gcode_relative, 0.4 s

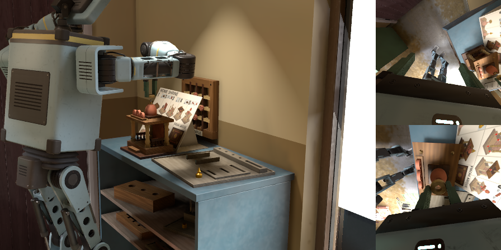R 432 -102 277, 0 1 -100, 100 -9 0, 37. L 336 293 420, 0 0 -100, 46 -89 0, 110. Base. Camera -1262 -1600 610, 78 59 -21, 60 -80 0

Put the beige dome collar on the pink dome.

T1 G91 G1 X0.3 Y0.5 Z-1.1 A0.0 B0.0 C0.0 S0.3
